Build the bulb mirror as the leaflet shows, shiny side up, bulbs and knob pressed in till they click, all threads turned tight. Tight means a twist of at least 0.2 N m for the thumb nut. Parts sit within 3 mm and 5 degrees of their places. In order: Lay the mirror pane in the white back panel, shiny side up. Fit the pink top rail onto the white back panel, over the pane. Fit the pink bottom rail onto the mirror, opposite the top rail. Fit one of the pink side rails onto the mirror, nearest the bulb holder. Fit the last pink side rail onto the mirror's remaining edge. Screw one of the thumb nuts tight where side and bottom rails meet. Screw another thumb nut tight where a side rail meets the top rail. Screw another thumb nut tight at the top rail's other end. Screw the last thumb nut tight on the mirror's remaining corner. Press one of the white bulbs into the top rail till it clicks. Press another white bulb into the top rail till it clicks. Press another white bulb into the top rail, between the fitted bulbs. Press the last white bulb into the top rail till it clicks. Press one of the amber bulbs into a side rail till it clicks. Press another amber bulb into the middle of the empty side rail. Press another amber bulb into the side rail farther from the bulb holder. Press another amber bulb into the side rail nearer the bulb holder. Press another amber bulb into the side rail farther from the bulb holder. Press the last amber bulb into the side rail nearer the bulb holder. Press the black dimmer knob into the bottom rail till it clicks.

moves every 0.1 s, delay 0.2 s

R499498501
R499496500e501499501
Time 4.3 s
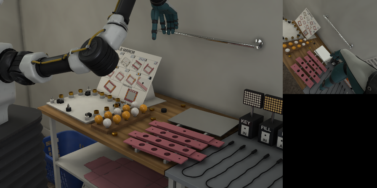C520 R519567602500600500541500591096t515488623i521606624m504606625r487607622l472604602e468572538

R498489500e500492499
R498480499e499482498
R498473499e496470496
R499469501e492460495
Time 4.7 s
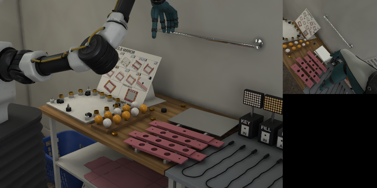C520 R519565602500600501541500591096t515488623i521606624m504606625r487607622l472604602e468570537

R499468502e491456495
R499471502e495465497
R500474502e499473499
R501477502e501477500
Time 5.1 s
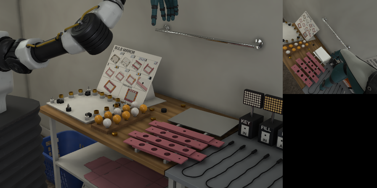C520 R519553601500600500541500591096t515488623i521606624m504606625r487607622l472604602e464554535

R500478502e502479500
R499483503e507492501
R499490503e508500502
Re505503502
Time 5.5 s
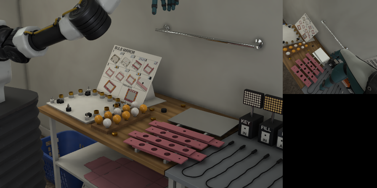C520 R519543602500600500541500591096t515488623i521606624m504606625r487607622l472604602e464541534

hold
hold
hold
hold
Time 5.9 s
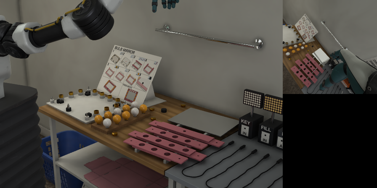C520 R520543602500600501541500591096t515488623i521606624m504606625r487607622l472604602e465542534

R499499501
R502502504500501500500
R508509509500503500500
R515518517500505500500
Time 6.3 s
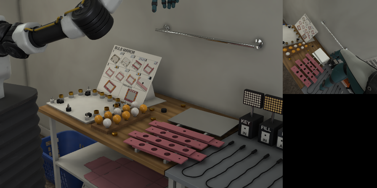C520 R519543602500600500541500591096t515488623i521606624m504606625r487607622l472604602e465542534

R522528524500507500500
R527538529499509499500
R531549532500511499500
R532559535500512498500
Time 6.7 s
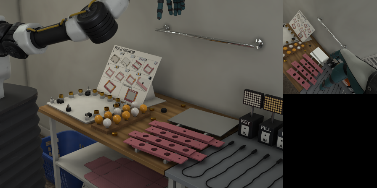C520 R528554610500600500550500587096t515488623i521606624m504606625r487607622l472604602e470547539

R531567535501512497500e516539521
R528574534501512497500e511543518
R522579531502511496500
R516583528502510496500
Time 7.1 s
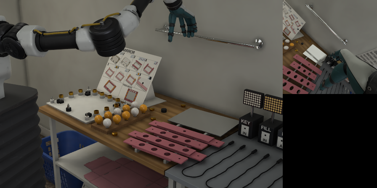C520 R539577622502600501562499579096t515488623i521606624m504606625r487607622l472604602e474558545

R509586524503509495500
R502583518504508496500
R496577512503506496500
R490571508503505497500
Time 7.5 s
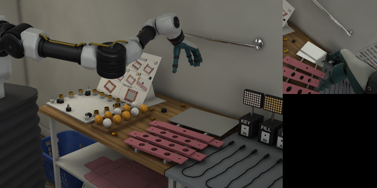C520 R546615633507600504572493569096t515488623i521606624m504606625r487607622l472604602e476582551

R486564505503503497500
R484554502503502498500
R485543500503502498500
R487530499
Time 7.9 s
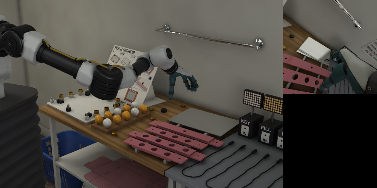C520 R542639636510599507575488565096t515488623i521606624m504606625r487607622l472604602e471596551

R491519499
R495507500501500500500
R498501500
hold
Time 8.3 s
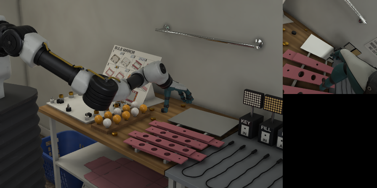C520 R538651635511599509576486563096t515488623i521606624m504606625r487607622l472604602e467605550

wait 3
R498497500
R497496500
hold
hold
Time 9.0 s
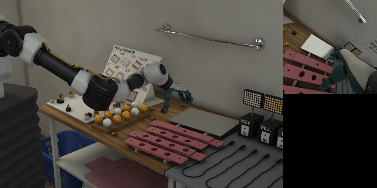C520 R538651635511599510576485563096t515488623i521606624m504606625r487607622l472604602e467605549

R499498500
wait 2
Ri499500500m500496500
Ri497500500m500476497r500484501l500495502
Ri496500500m501449480r500456492l502471507
Ri495500500m502444456r502437465l506442492
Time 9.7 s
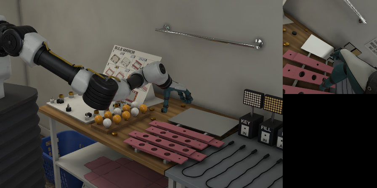C520 R538651635511599510576485563096t515488623i521606624m504604625r487606622l472604602e467604549

Rm502464456r503451448l507441464
Rm501487472r502477456l505465455
Rm501497491l501492466
Rm500499495r500500495l500500486
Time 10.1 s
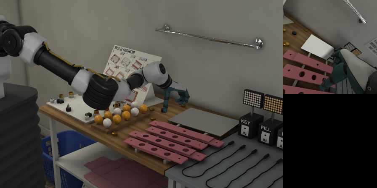C520 R538651635511599510576485563073t515488623i516605624m506546587r489544591l477548596e467604549

Rr500500498l501500495
Rr500500498l501500497
hold
Rt500501501i500498501r500500498l500500499
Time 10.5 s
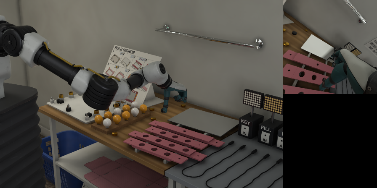C520 R538651635511599510576485563072t515488623i515605624m506544575r490540569l479539561e467604549

R500504502500501499500t500512501i500483499
R502512505500502499500
R504525509501503499500t500514501i500486496
R506536513501505498500i501487483
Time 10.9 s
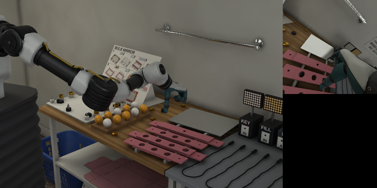C520 R539653636512599509577485562057t515495625i515591624m506544575r490540567l479539560e465609551

R505537513501505498500t500504498i501489485
R503527511t500506493i501490488
R501514506500502499500t501510486i501492497
R500505502t500511483i500495499
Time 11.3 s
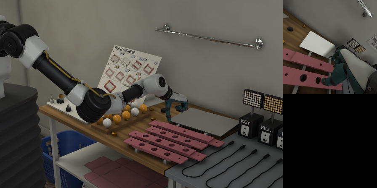C520 R541666640514599510580483558041t515504624i516577609m506544575r490540567l479539560e459621561

Rt500510487i500496500
Rt500509494
Rt500501501i501496499m500500499r500501499
Rt500497500i500499500
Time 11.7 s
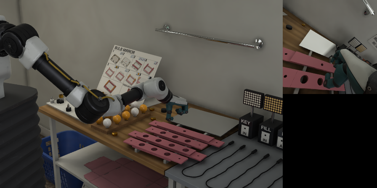C520 R541669641514599510581483557023t516519607i517571608m506544575r490540567l479539560e457624566

Rt501503499 B502494504
B508482513
Rt501505499i500501500 B515468523
Rt500501500i500499500 B520458530
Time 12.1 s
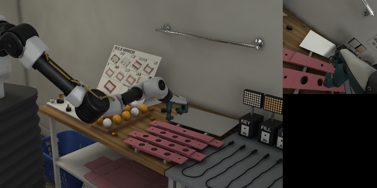C520 R542667644515598510579482558020t517521607i517570608m506544574r490541566l479539560e461624567

Rt500501500i500501500 B522453533
B520456531
Ri500501500 B515466524
B508482513
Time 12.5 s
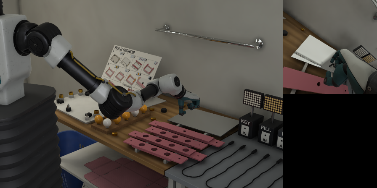C520 R558669659513599511575483564019t517523606i517570608m506544574r490541566l479539560e477624575

hold
hold
hold
hold
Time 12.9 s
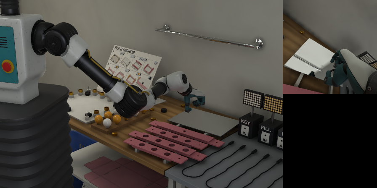C520 R562668667513599512572483567018t517524606i517570608m506544574r490541566l479539560e488624579

hold
hold
hold
hold
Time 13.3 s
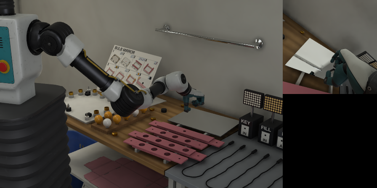C520 R562669666513599511573483567018t517524606i517570608m506544574r490541566l479539560e488624580

hold
hold
Ri501499501m500498500r500498500l501498500
Ri504493503m499498492r500498494l501499495
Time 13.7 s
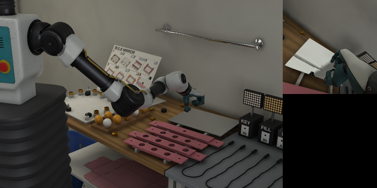C520 R562668666513598512573483567018t517524606i517570608m506544574r490541566l479539560e488624580

Rr500498493
Ri502493502m500498492
Ri501513504m500498496r500499497
Ri501514504
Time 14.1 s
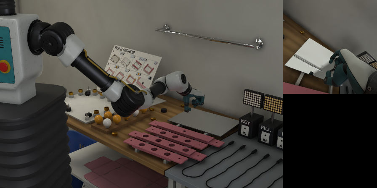C520 R562669666513599512573483567014t517524606i521565611m505542567r490538561l479538555e488624580

Ri502515504
Ri502515502
Ri501516501
Ri501516500
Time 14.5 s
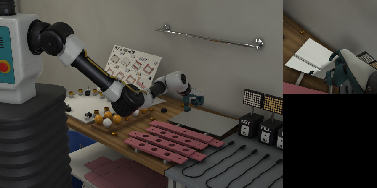C520 R562669666513599512573483567022t517524606i522581616m505540564r490538559l479538554e488624580

Ri501516499
Ri501516497
Ri501516496
Ri501516495
